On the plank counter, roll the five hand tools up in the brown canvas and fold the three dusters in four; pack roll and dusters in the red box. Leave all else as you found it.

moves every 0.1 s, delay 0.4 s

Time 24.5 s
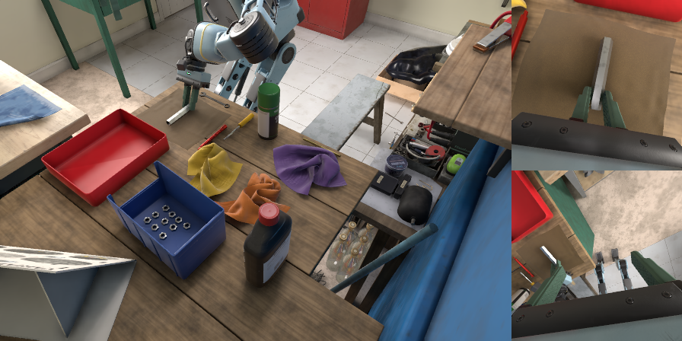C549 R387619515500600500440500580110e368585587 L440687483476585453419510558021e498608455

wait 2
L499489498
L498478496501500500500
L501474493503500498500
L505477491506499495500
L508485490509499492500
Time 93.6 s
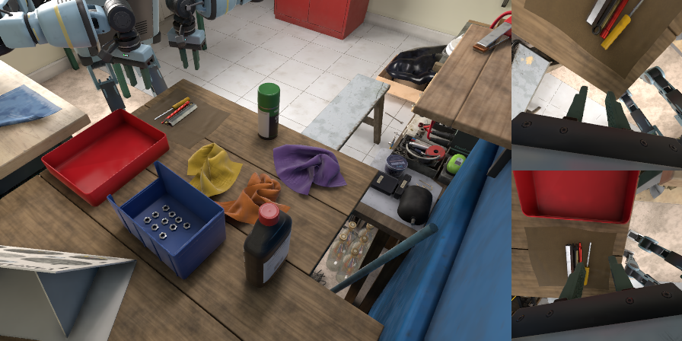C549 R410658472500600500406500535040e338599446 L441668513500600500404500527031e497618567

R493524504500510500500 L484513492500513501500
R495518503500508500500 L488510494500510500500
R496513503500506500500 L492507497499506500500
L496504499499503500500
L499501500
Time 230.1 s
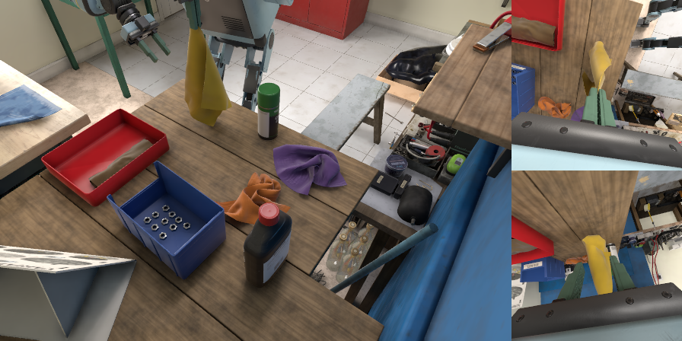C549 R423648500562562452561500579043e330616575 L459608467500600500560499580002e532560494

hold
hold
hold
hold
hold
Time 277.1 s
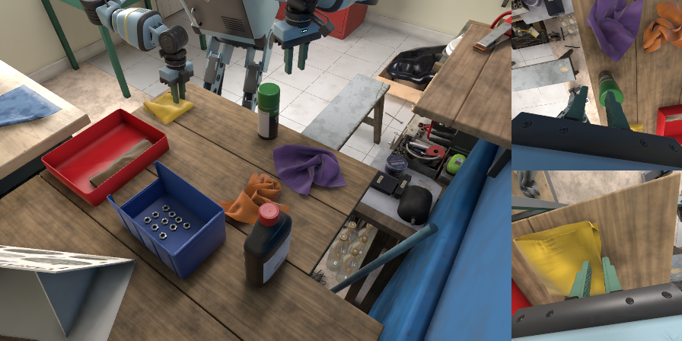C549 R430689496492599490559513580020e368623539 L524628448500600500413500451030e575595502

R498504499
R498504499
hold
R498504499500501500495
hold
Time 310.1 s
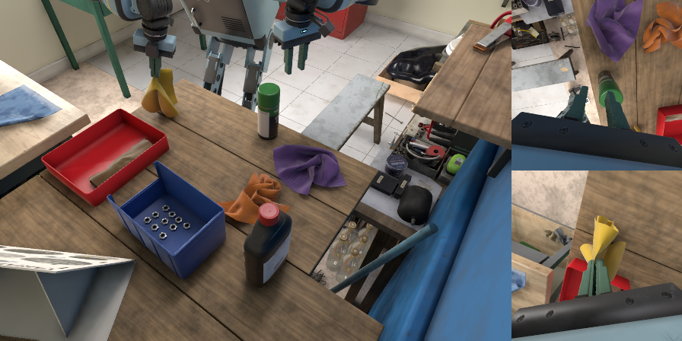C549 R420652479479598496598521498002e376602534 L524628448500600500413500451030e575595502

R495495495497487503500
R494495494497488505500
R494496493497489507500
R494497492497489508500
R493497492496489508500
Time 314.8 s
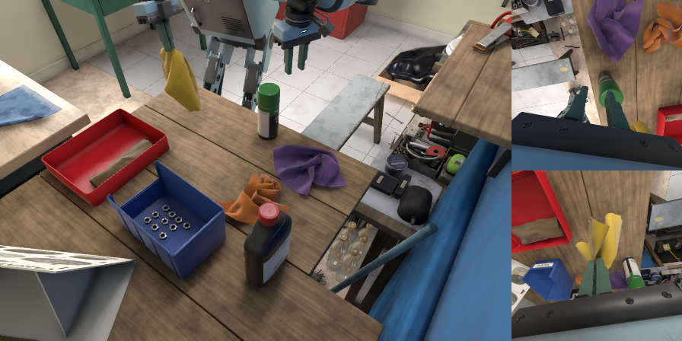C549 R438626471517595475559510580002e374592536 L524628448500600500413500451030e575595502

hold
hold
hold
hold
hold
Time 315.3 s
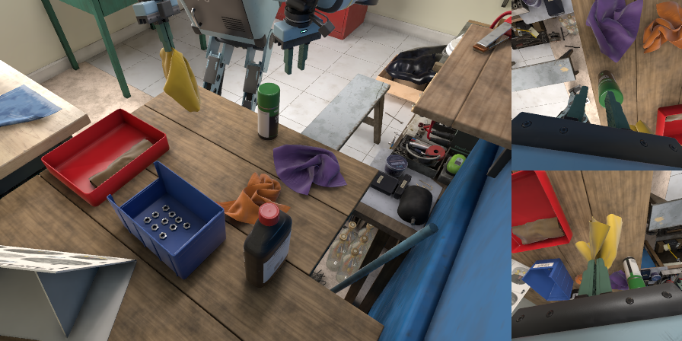C549 R438626471517595475559510580002e374592536 L524628448500600500413500451030e575595502

hold
hold
hold
hold
hold
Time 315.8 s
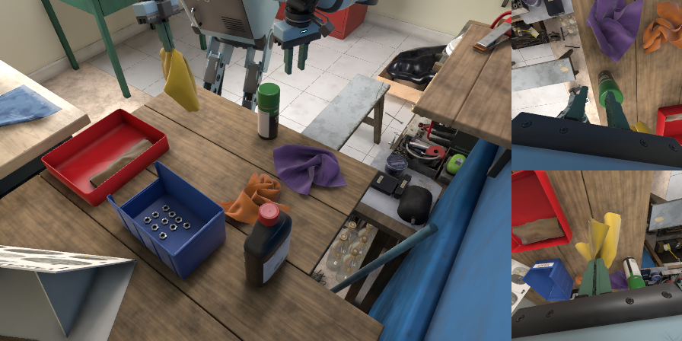C549 R438626471517595475559510580002e374592536 L524628448500600500413500451030e575595502

hold
L496500503502497502500
L492500505504493504500
L489500508506490506500
L486501509507488508500
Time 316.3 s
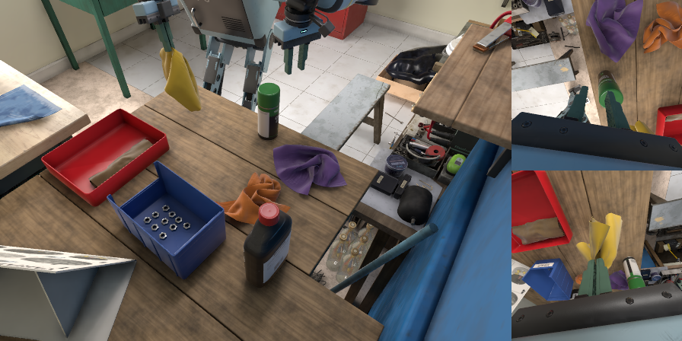C549 R438626471517595475559510580002e374592536 L524628448500600500413500451030e575595502

L485501510507487508500
L485500510508486508500
L485500510508486508500
L486500510508487508500
L486500510507487509500
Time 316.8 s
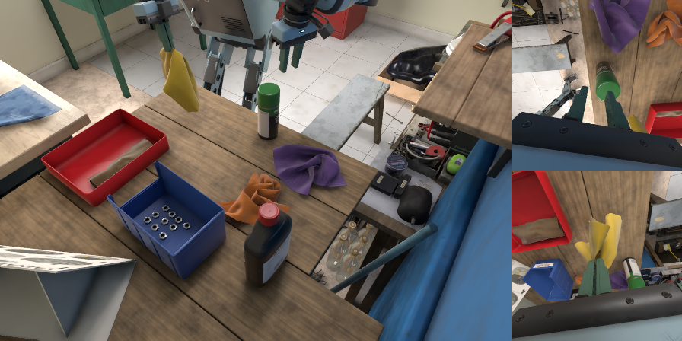C549 R438626471517595475559510580002e374592536 L519629451491599507420497439030e574596501

L485500509507487509500
L485501509508487508500
L485502509508487508500
L483502510506487510500
L482502511503488511500
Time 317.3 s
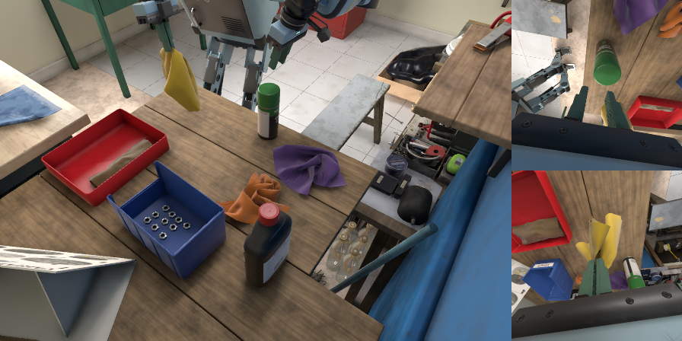C549 R438626471517595475559510580002e374592536 L511629456474595517439497421030e576598502

L481504512502488511500
L480505513502487512500
L480506513502487512500
L480506512501488512500
L480506512501488512500
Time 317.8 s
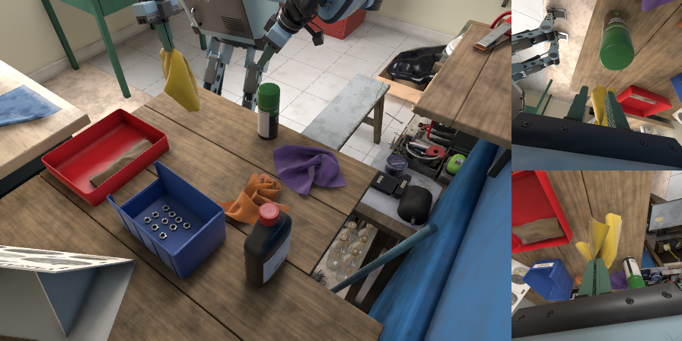C549 R438626471517595475559510580002e374592536 L503630461454587519460498408030e580601506

L481506512502488512500
L481506512502488512500
L481506512502487512500
L481506512501487512500
L482505512501488512500
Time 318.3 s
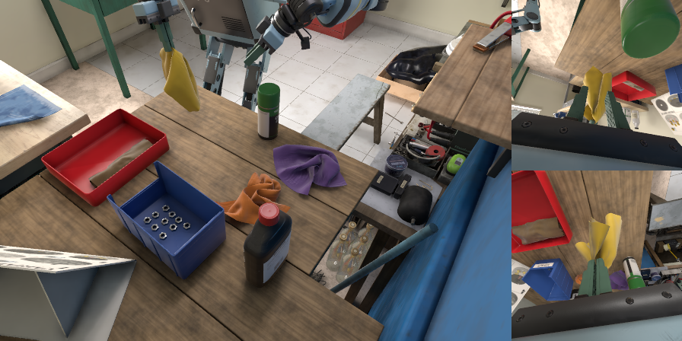C549 R438626471517595475559510580002e374592536 L492633468433574508483495402030e587604514

L484505511501489511500
L487504509501490510500
L489503506501493508500
L493502505501495505500
L496501502
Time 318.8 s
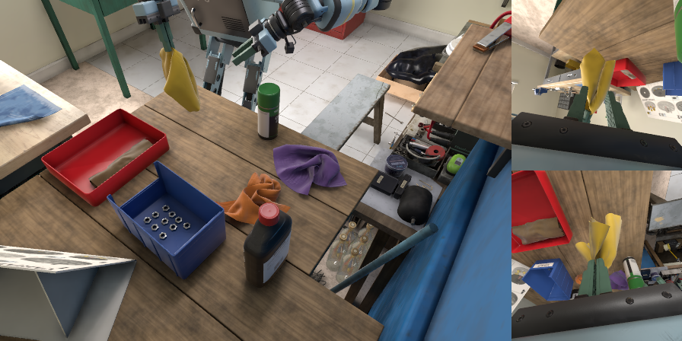C549 R438626471517595475559510580002e374592536 L481636475419558492507497400030e591606521

L499500501
hold
hold
R500501501502504498500 L501500499500502498500
R500502501503508497500 L501500498500505496500
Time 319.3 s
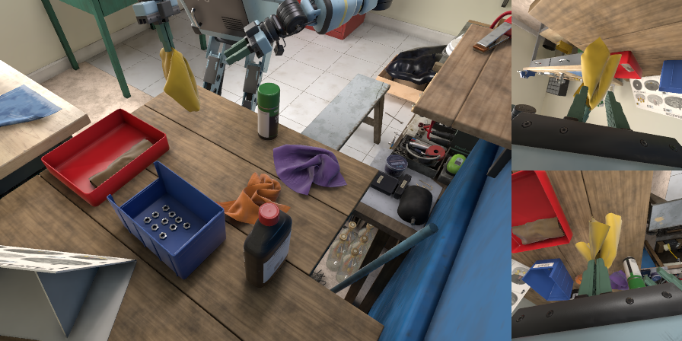C549 R438626471517595475559510580002e374592536 L477637478414548483520500402030e593606523

R500503500504512496500 L502499496500507494500
R500503499505514495500 L503499496500508492500
R500503500506515495500 L503498497500509491500
R500503500506515495500 L503498497500509491500e491495485
R500503500505515495500 L503499496501509491500
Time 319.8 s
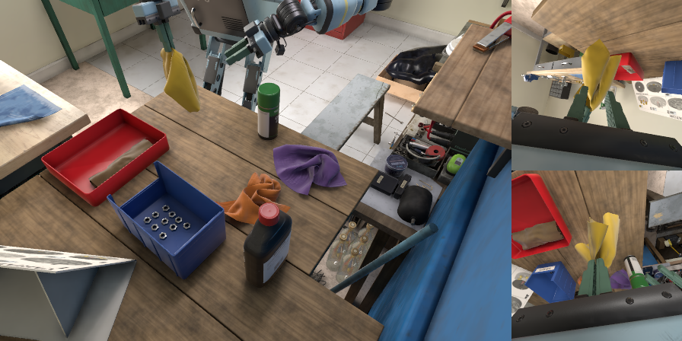C549 R438627471518595476566506575002e374592536 L477637478415551487515499401030e592606522

R500503500505516495500 L503499495501509492500
R500504500505516494500 L502500495500509492500
R500504500505515494500 L502500495499509491497
R498505501504512496500 L502501495499510491500
R497507502503510498500 L502501495498512491500
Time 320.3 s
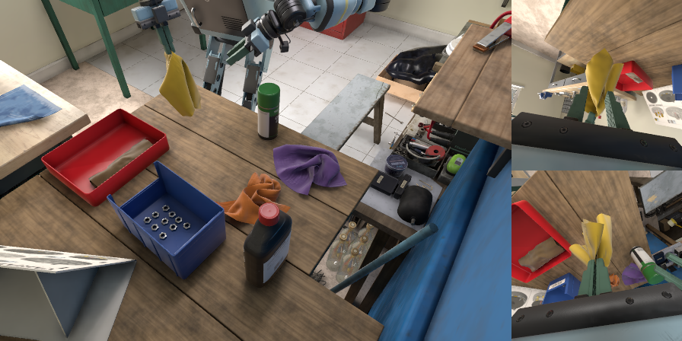C549 R438629471521596480584493554002e375593535 L479636475423564501498499400030e588605515

R498509503503509498500 L501501494497513490500
R498509503503509498500 L500502493497514490500
R497509503502509498500 L500503493497514491500
R496508503502509499500 L500503493497514491500e482493484
R496508503502508499500 L499503493496514491500e480491484
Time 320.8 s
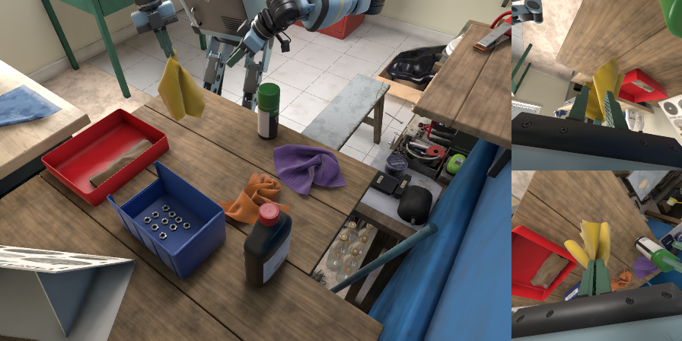C549 R438632471524596482593483532002e373595536 L480637473436576513478498402027e581603507

R496508503502508499500 L499503494496513491500
R494509504501506498500 L498504495496513491500
R493510506501504498500 L498504495495514492500
R492510507500502498500 L497503495494515494500
R491510507 L497503496494515494500
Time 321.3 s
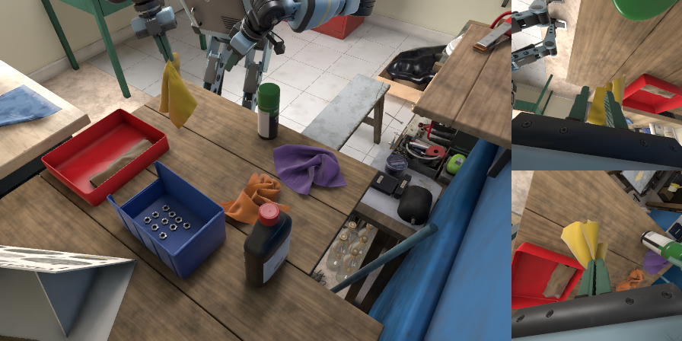C549 R436636473524596482597479516002e370598536 L480638469455586522453498412027e571600498

R490510507500501499500 L496504497494515494500
R490509508500502499500 L496504497494515494500
R491509508499501498500 L496503497494515495500
R491510508499501498500 L496503497495514495500
R491510508 L496504497495514495500
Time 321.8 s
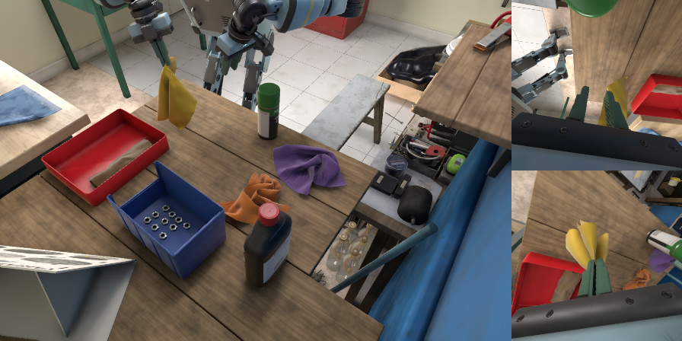C549 R432642476525595482597476510002e364602539 L478640467473593523431498427027e561598492

R490510507500501499500e488503508 L495504497494515495500
R490511507499501499500 L494505497494516496500
R490512509499500499500 L493505498494516498500e489496496
R490513509499500499500 L492506498494516499500
R490513508 L492505499494516499500
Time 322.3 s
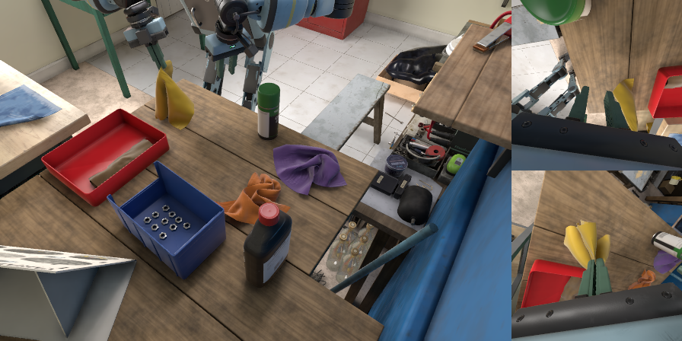C549 R427647481527594480596474508002e357606543 L476642465488597519414499449027e553597488

R490513508500500499500 L492506499495516499500
R490513508500500498500 L492506498495516499500
R490513508499500498500 L492506499495516499500
R491513508 L492505499494516499500
R491513508499500499500 L492506499494515499500
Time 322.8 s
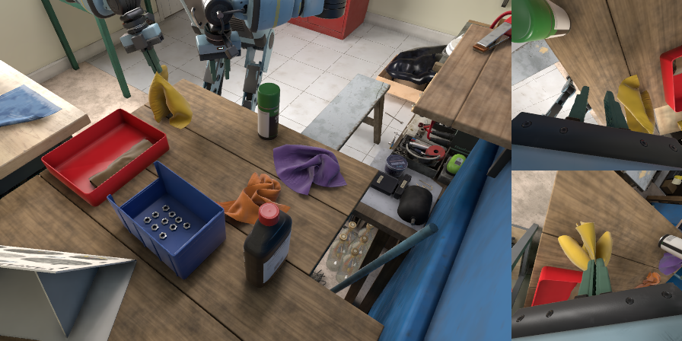C549 R422653485529593478596472508002e350609549 L472645464496599510403498477027e547596485

R491513507 L492506499495516499500
R491514507499500499500 L491507500497516499500e493499498
R491513507 L490508500499517500500
R492513507499500499500 L489508500500517500500
R493512506499500498500 L490508500500517500500
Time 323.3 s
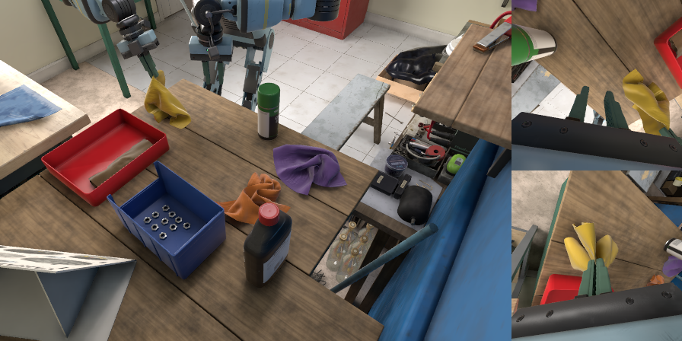C549 R416660489531592477595470509002e344614555 L468648463499600501400499507027e543597484

R493513506 L490508501500516500500
R493513506499500499500 L490508501500516500500
R493512506499500499500 L491507500500515500500
R494510505 L492507500500513500500
R496507504500500499500 L494505500500510500500
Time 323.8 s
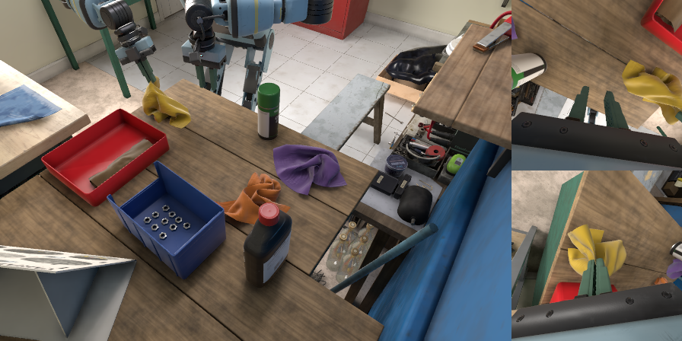C549 R412667493533591475594468509002e340619560 L463652463500600500407500538027e538598482

R497505502 L496503500500507500500
R498502501 L498501500
L499501500500501500500
hold
hold
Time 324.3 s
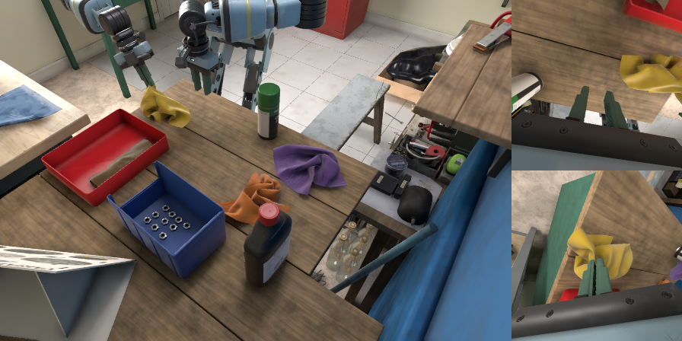C549 R409673496535590475594467510002e337622565 L458656464500600500419500559027e534600481

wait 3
L496503500500504500500
L492508499500508500500e493500499
L488512499500512500500
L486514498500514500500
R500501500 L485516498500515500500
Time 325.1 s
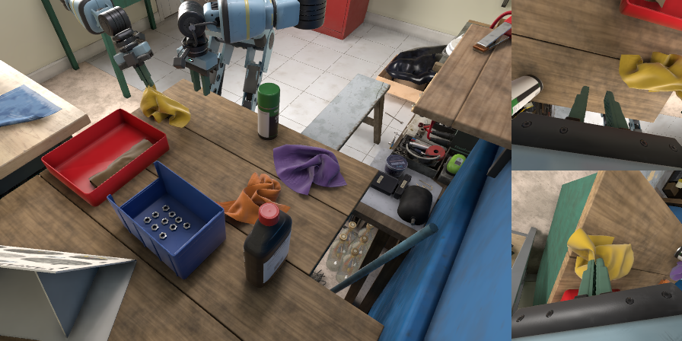C549 R409673496535590475594467510002e337622566 L458656464500600500420500560027e533601481

L485515498499515500500
L484514498499515500500
L484515498500516500500
L485515498500516500500
L486516499500515500500
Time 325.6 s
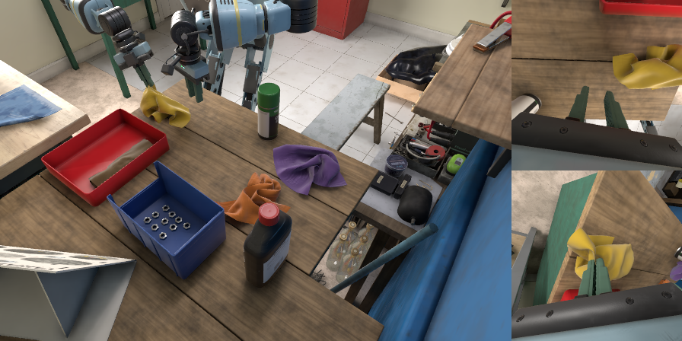C549 R409673496535590475594467510002e337622566 L452662463500600500435500576027e527603480

L487516498500514500500
L488518498500512501500
L489522499500507501500e488508501
L491525498
L493525499
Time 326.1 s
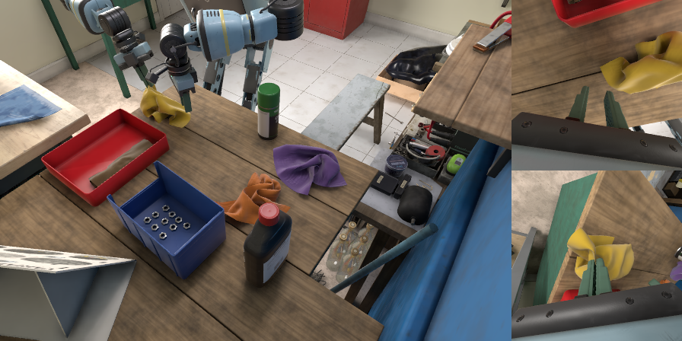C549 R409673496535590475594467510002e337622566 L444670462500600500460500591027e518608480

L496522499
L497516499499500500500
L498511499
L499506500
hold
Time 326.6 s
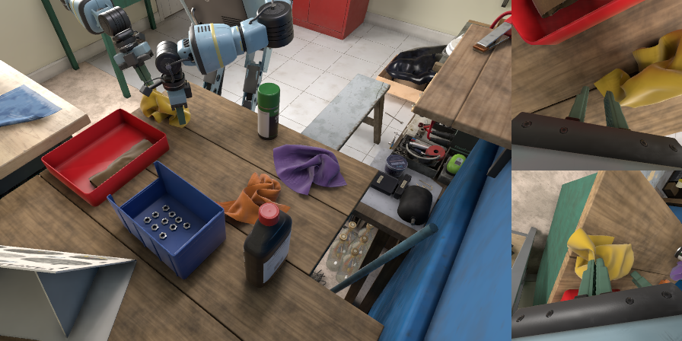C549 R409673496535590475594467510002e337622566 L438682461500600500470500595027e512613481

hold
hold
L500500500
L500502500
L500503500
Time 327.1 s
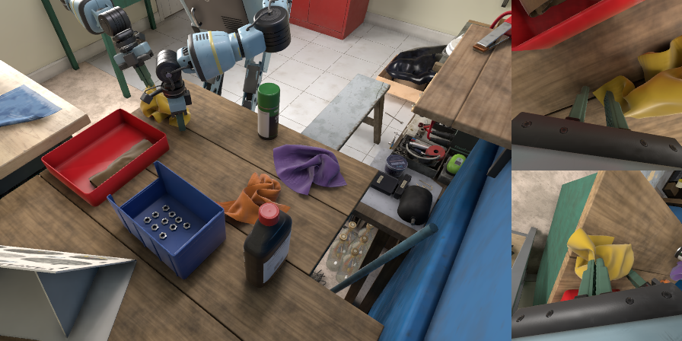C549 R409673496535590475594467510002e337622566 L437688461500600499470500596027e511616481

L500503500
L500503500
L500503500
L500503500500500500494
hold
hold
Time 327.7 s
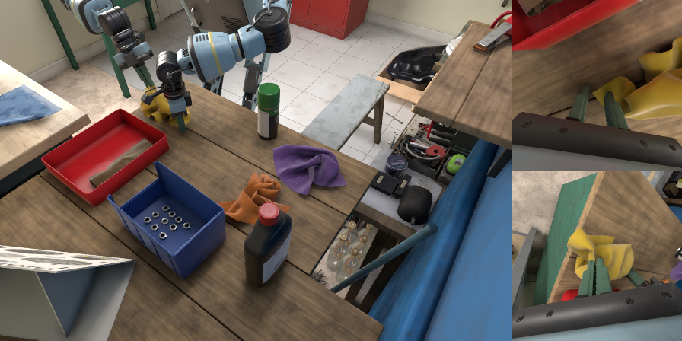C549 R409673496535590475594467510002e337622566 L437689461500600499470500595027e511617481

hold
L500503499500500500494
L500503498
L501502498500500500495
L501503497
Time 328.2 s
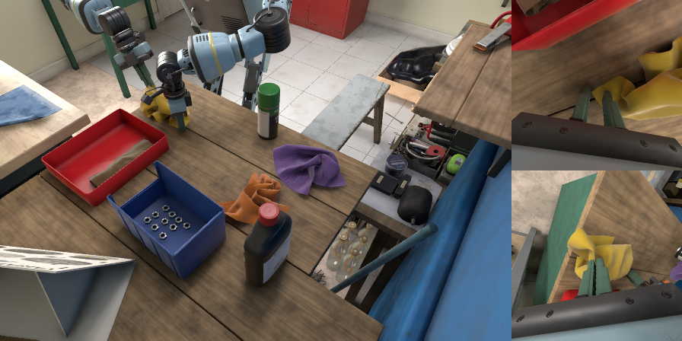C549 R409673496535590475594467510002e337622566 L437689461500600500470500596021e510617481

L501503497500500499497
L501503497
L502503497499500500495
hold
L502503498
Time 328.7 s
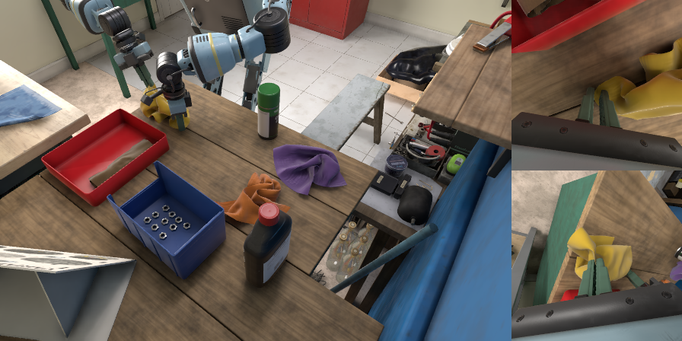C549 R409673496535590475594467510002e337622566 L437689460499600500471500596006e510617481

L502503497
hold
hold
hold
hold
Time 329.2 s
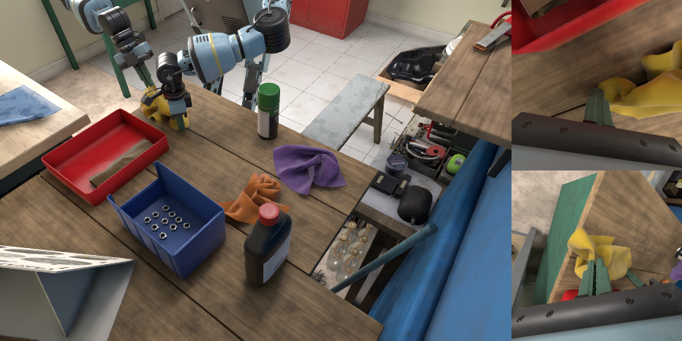C549 R409673496535590475594467510002e337622566 L438689460499600500471500596000e510617481

L500500500
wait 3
L500501500500500500510
L500501500500500500507
hold
L500500500500500500497
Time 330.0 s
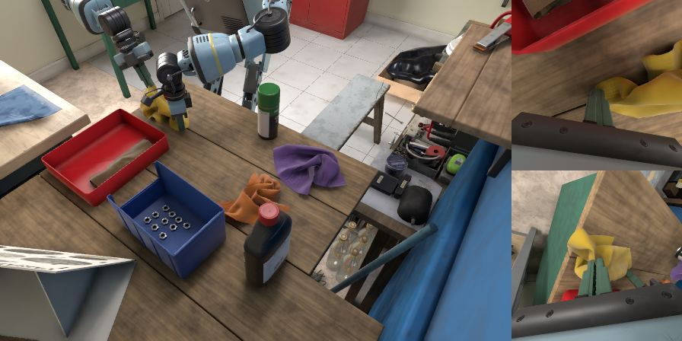C549 R409673496535590475594467510002e337622566 L438689459500600499471500596000e510617481

hold
L500501499500500500507
hold
L500500500500500500497
hold
